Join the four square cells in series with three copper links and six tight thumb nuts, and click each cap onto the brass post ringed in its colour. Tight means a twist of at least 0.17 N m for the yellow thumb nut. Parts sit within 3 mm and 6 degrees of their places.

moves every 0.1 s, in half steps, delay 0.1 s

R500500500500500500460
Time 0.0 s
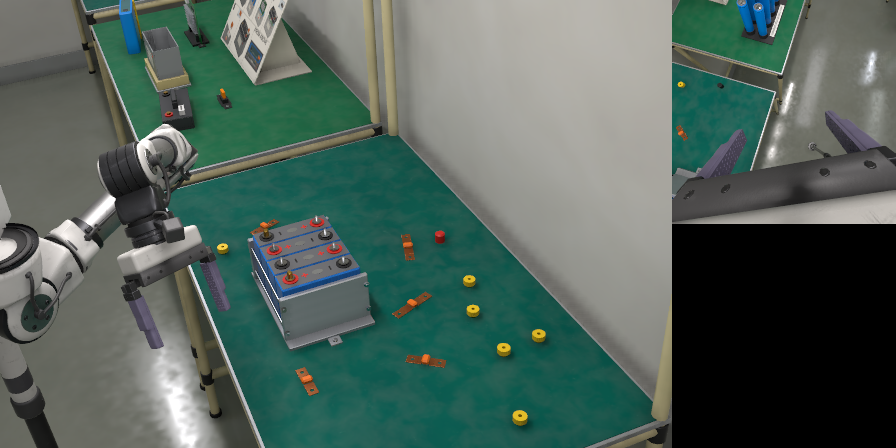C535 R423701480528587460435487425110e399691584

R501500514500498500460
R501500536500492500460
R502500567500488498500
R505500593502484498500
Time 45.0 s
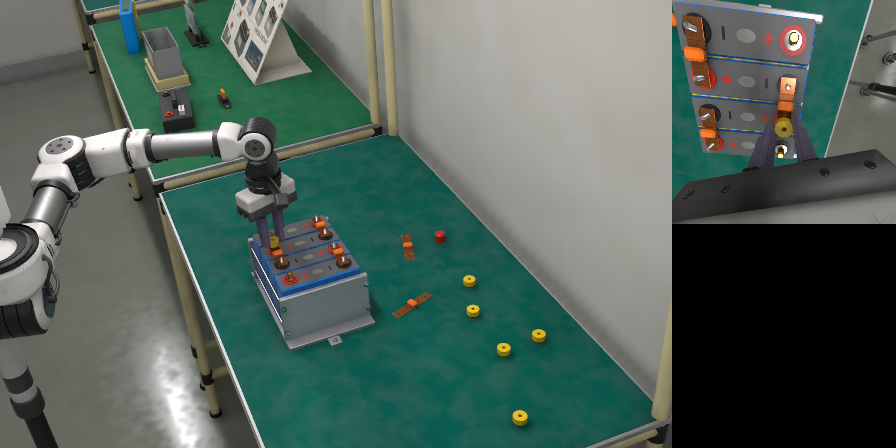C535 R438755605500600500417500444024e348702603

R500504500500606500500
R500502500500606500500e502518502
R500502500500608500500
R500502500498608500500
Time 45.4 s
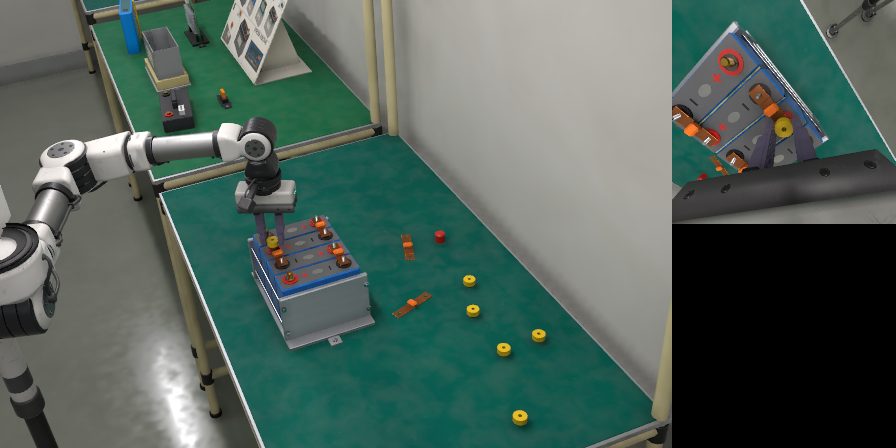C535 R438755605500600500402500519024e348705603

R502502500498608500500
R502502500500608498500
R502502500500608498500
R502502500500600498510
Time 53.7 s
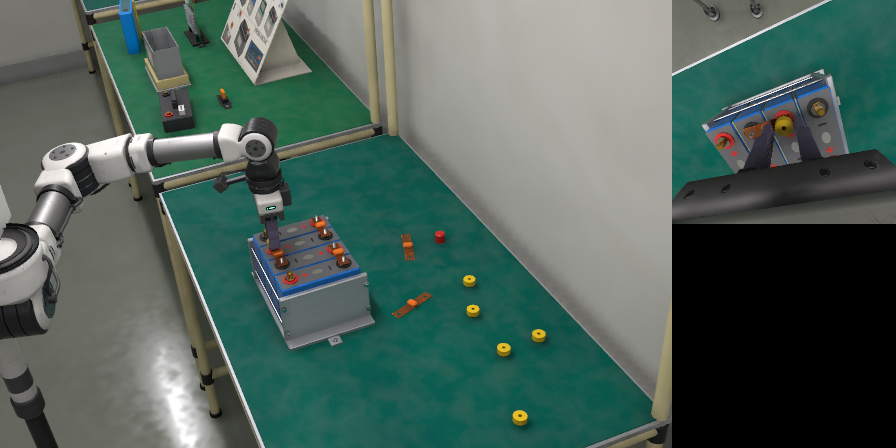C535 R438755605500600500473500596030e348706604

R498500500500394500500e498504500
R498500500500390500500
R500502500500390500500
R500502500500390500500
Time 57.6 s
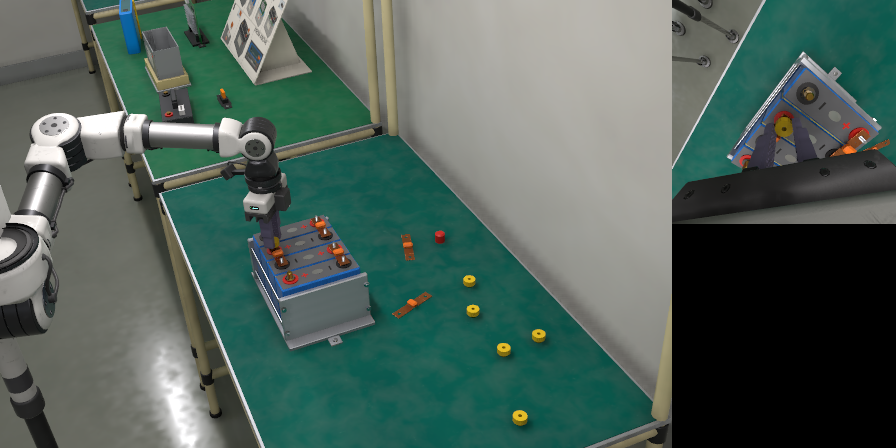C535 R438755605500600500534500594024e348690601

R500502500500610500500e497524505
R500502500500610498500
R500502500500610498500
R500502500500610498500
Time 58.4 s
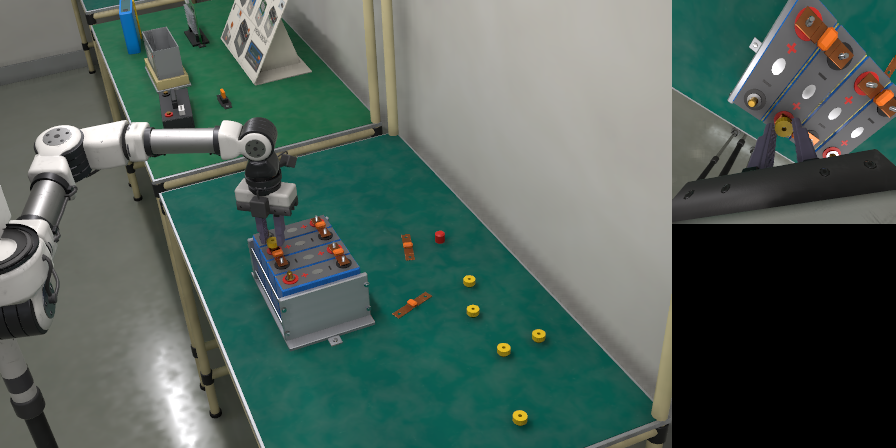C535 R438755605500600500592500460024e347697603

R500502500498610498500
R500502500500610500500e498518502
R500502500500610500500
R500502500498610500500
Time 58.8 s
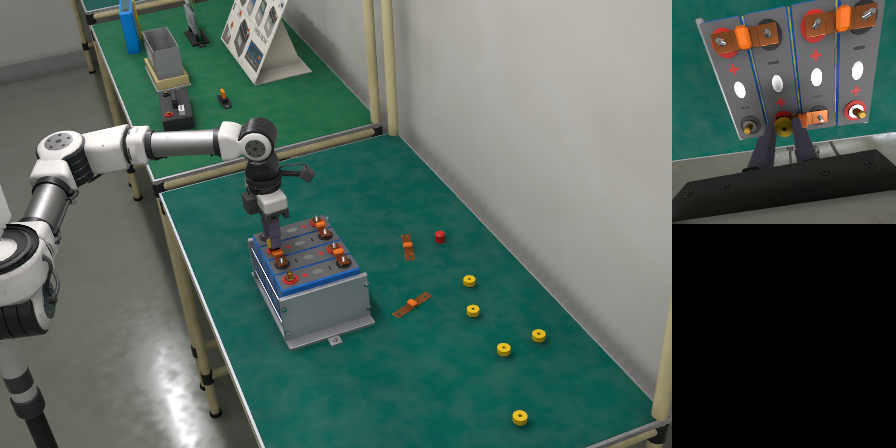C535 R438755605500600500523500403023e348701603

R500502500498610498500
R500502500498610498500
R500502500498610500500
R500502500500610500500
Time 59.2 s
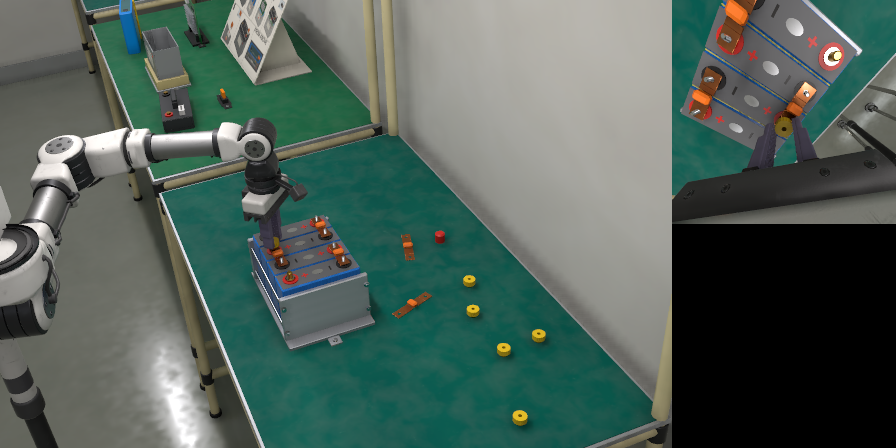C535 R438755605500600500445500417023e347703603

R500502500500610500500
R500502500500610500500
R500502500498610500500
R500502500498610500500
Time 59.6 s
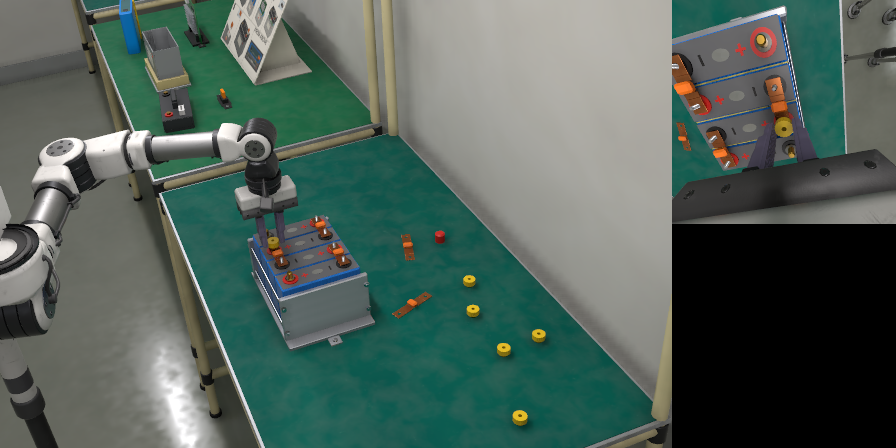C535 R438755605500600500403500474023e348704603

R500502500500610500500
R502502500500610500500
R502502500500610500500
R502502500500610498500e498514500
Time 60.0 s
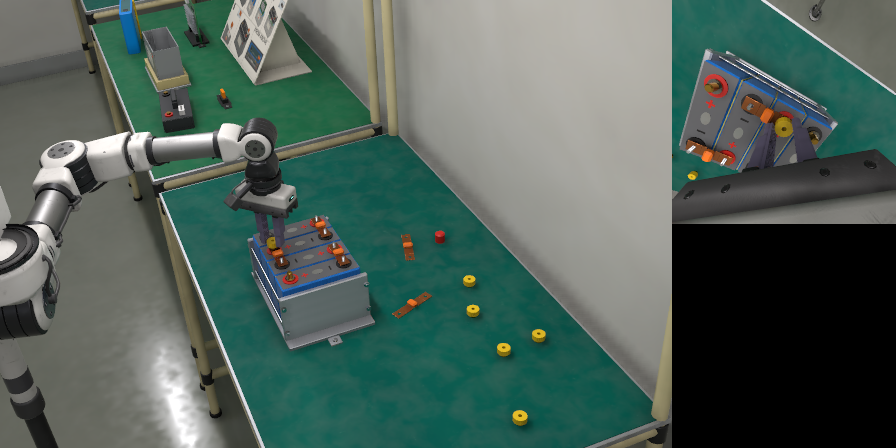C535 R438755605500600500415500553023e348705603

R502502500498610498500
R502502500498604500510
R502502500500566500507
hold
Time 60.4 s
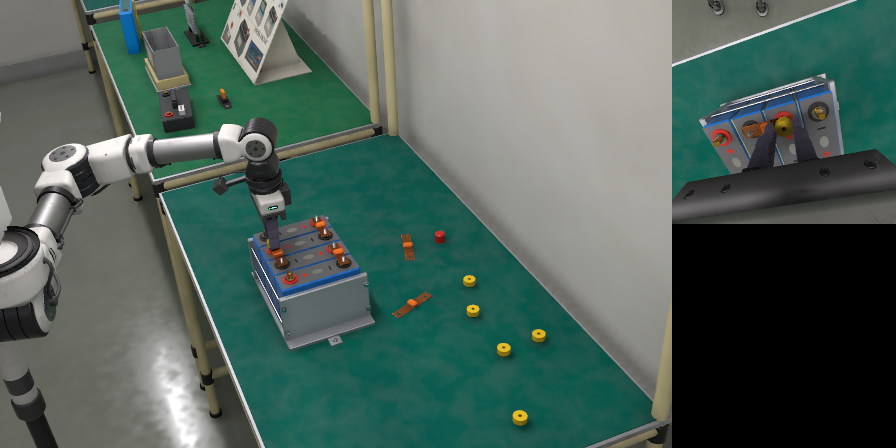C535 R438755605499600500476500597026e348707604

hold
R500498500500492498500
R500498500500454498500
R500500500500414500500
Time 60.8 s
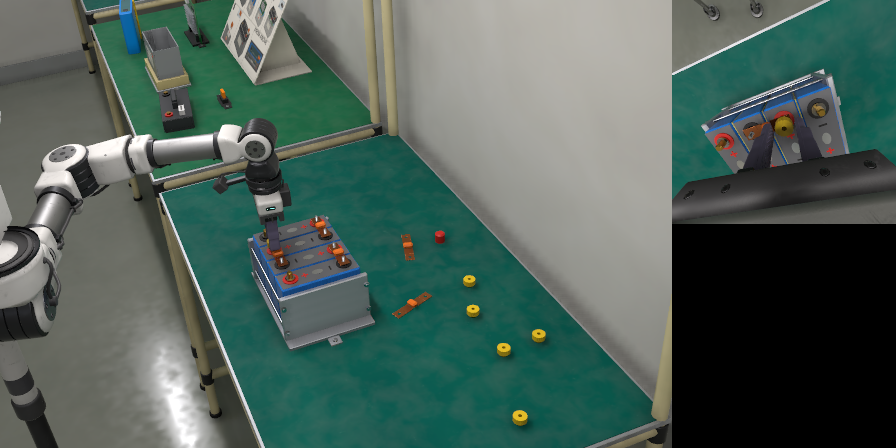C535 R438755605500600500473500596030e348707604

R500500500500394502500
R500500500500390502500
R500500500500390500500e496500501
R500500500500390500500
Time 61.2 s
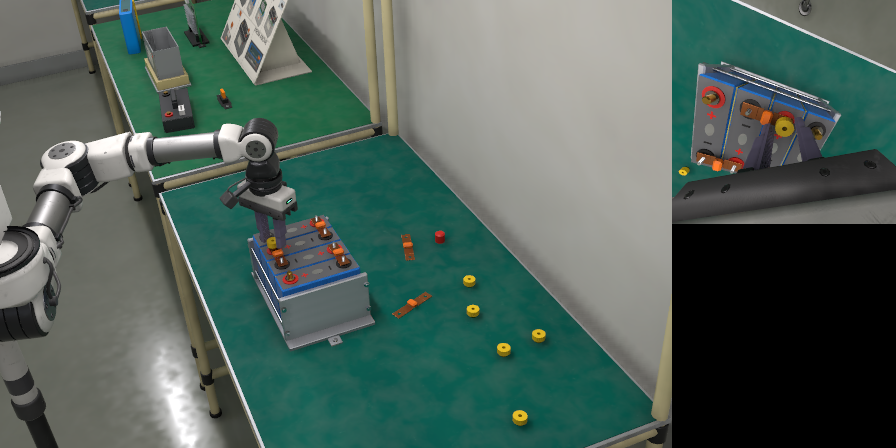C535 R438755605500600500413500550030e348705603

R498502500500390500500
R500502500500390500500
R500500500500390500500
R500500500500390500500
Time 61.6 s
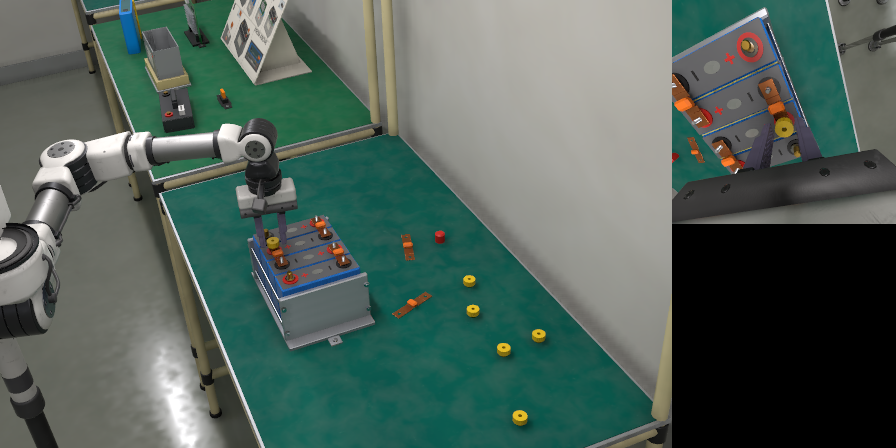C535 R438755605500600500405500470030e348705603

R500500500500390502500
R500498500500390502500
R500498500500390500500e500498500
R500500500500390500500
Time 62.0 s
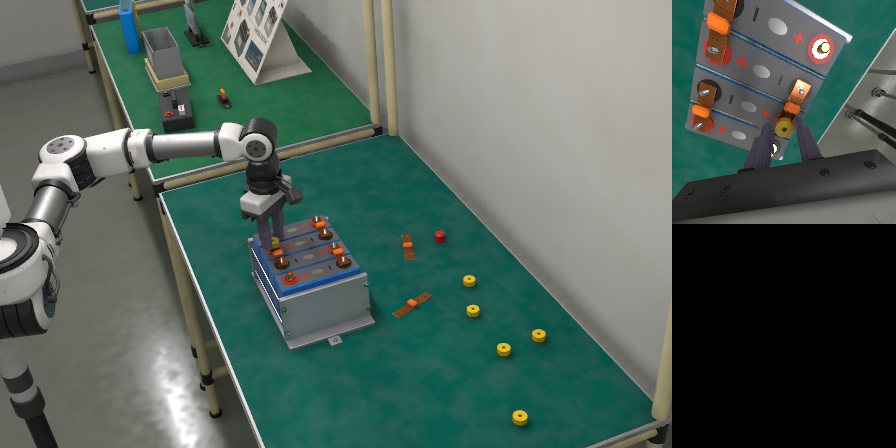C535 R438755605500600500467500406030e348702603

R500502500500390500500
R500500500502390500500
R500500500502390502500
R498500500500390502500
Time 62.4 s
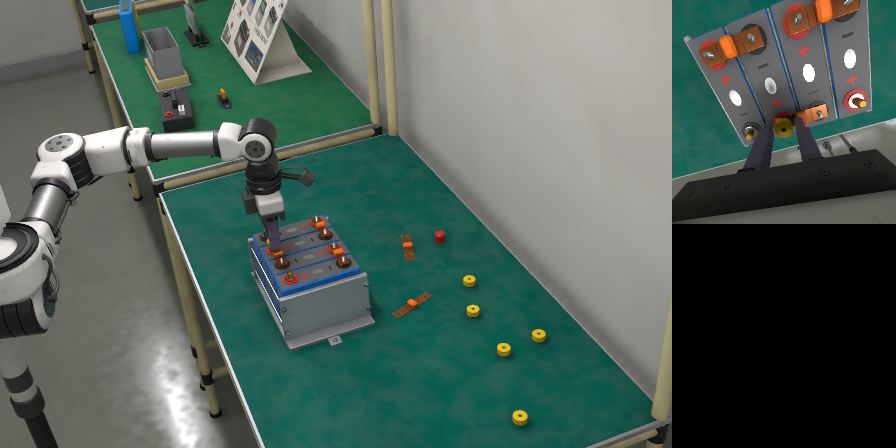C535 R438755605500600500537500407030e347701603

R500500500500390500500
R500500500500390500500
R500500500500390500500
R500500500500390500500e498492498
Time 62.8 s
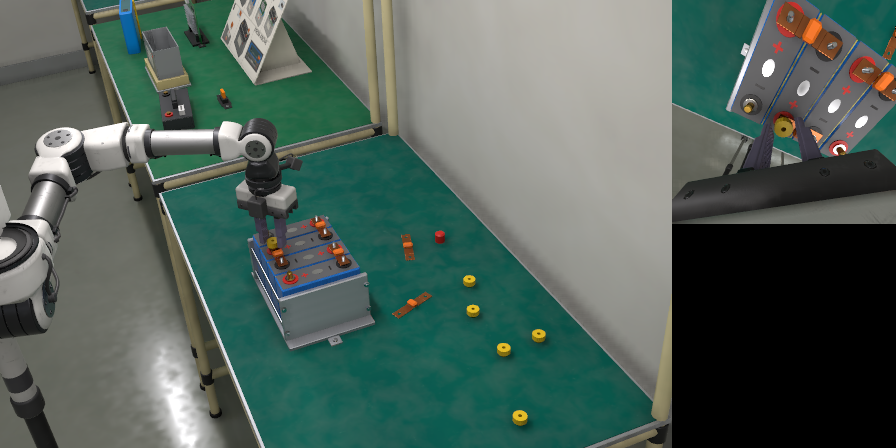C535 R438755605500600500593500464030e347698603

R500500500500392500500
R500500500500390502500
R500498500500390502500
R500500500500390502500
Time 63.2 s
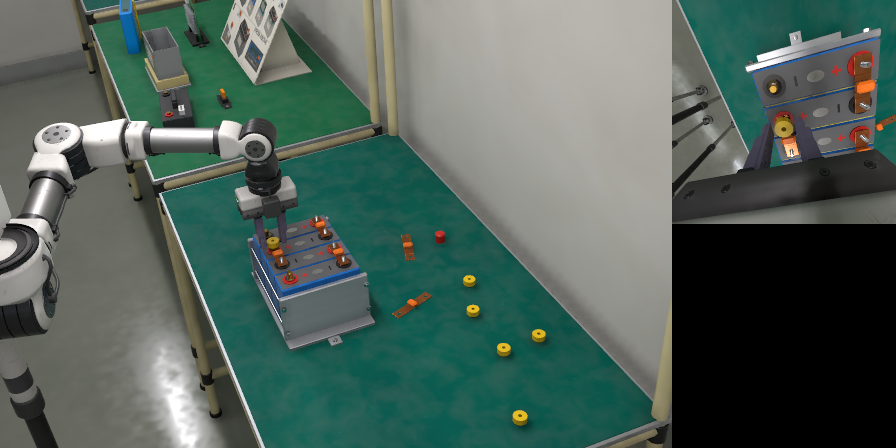C535 R438755605500600500590500544030e347695602

R500500500500390500500
R500500500500398500500e500488498
R500500500500436500500
hold
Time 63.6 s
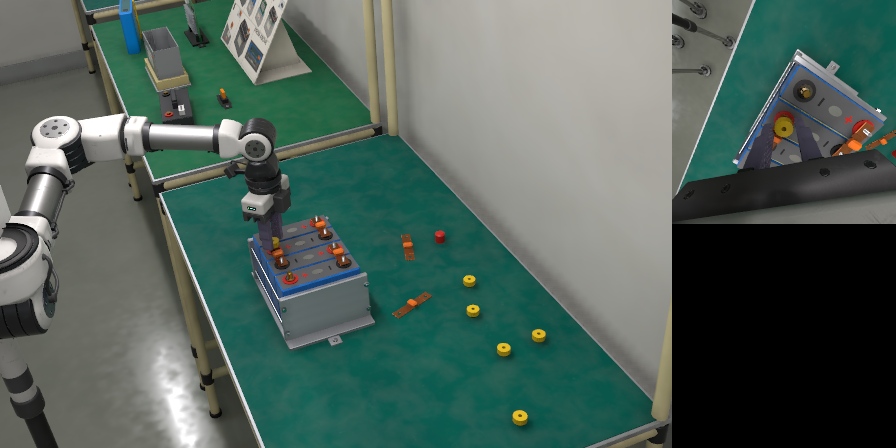C535 R438755605500600500535500594030e347691602

hold
R500500500500500500482
hold
hold
hold
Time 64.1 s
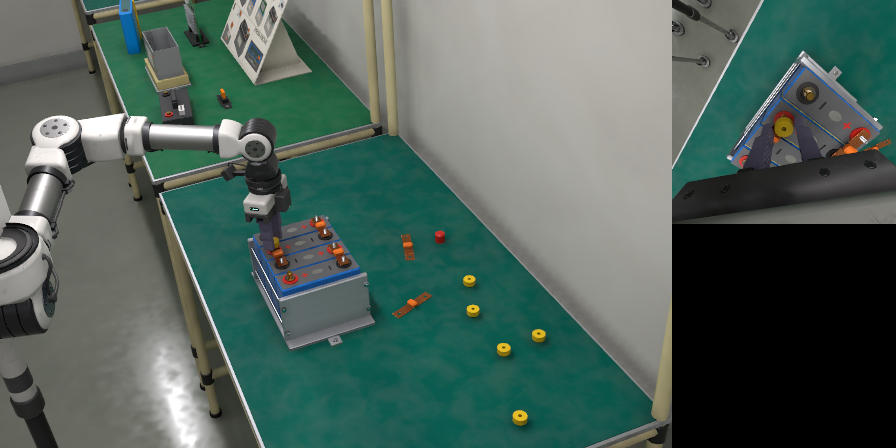C535 R438755605501600500531500595025e347691602

hold
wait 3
R500500500500546500500
R500500500500592500500
R500500500500608500500
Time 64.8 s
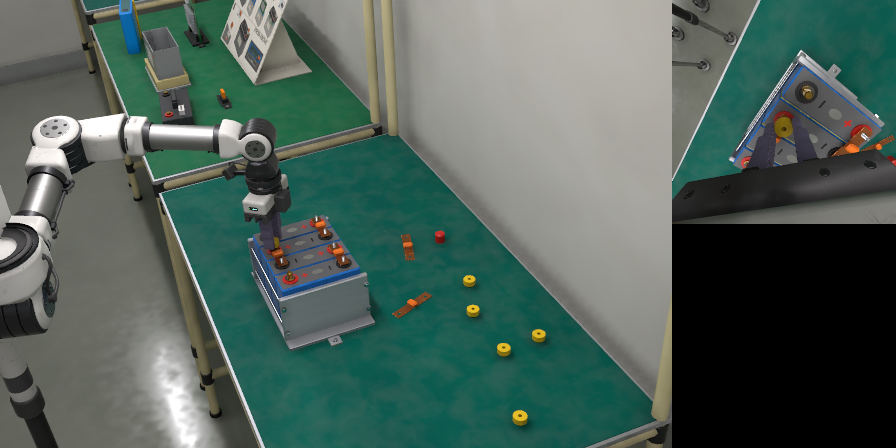C535 R438755605500600500543500590024e347692602

R500500500500610500500
R500500500500610500500
R500500500500610498500e501524504
R500500500500610498500
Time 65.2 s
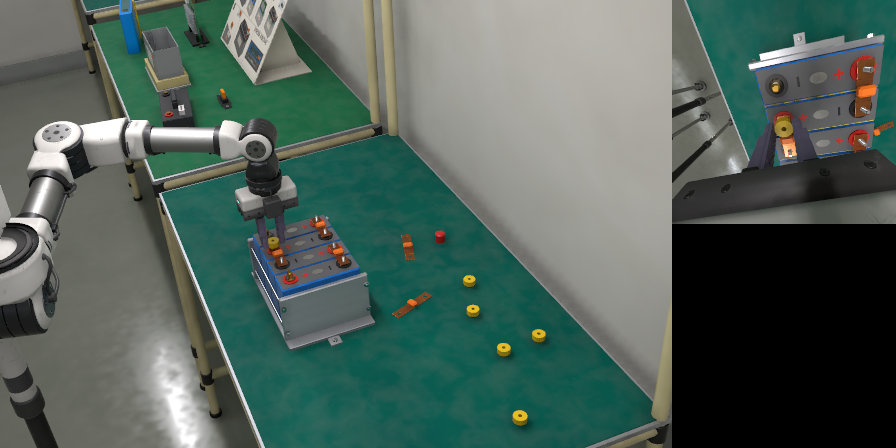C535 R438755605500600500595500530024e348695602

R500500500500610498500
R500500500500610498500
R500500500498610498500
R500500500498610498500
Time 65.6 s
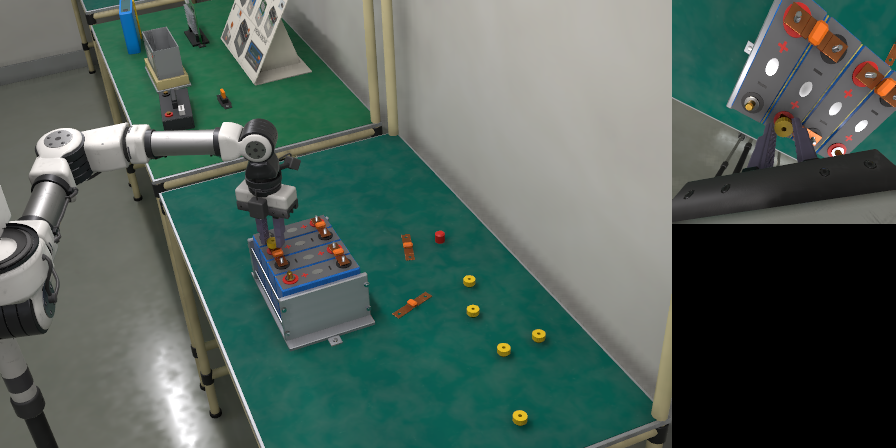C535 R438756605500600501587501451024e348699603

R502500500498610498500
R502500500498610498500
R502500500498610498500
R502500500498610498500
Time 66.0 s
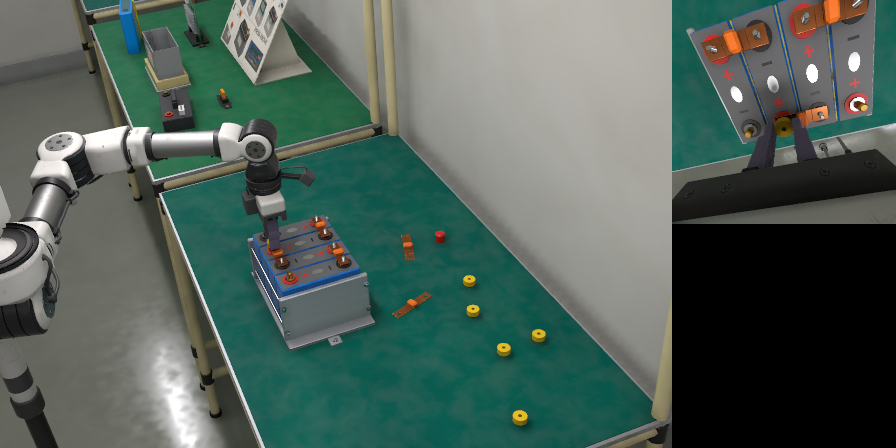C535 R437756605500600501513501401024e348701603

R502500500498610498500
R502500500498610498500
R502500500498610500500
R502500500498610500500e504514501
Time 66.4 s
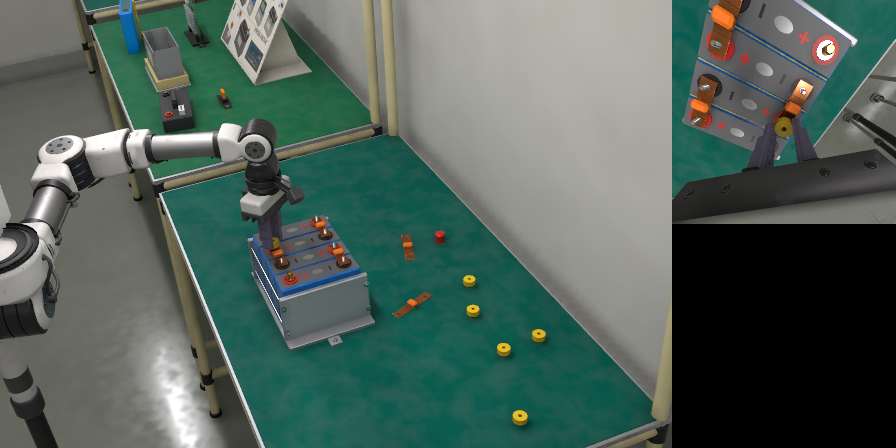C535 R438756605500600501444500417024e347703603

R502500500498610500500
R502500500498610500500
R502500500498610500500
R502500498498610500500
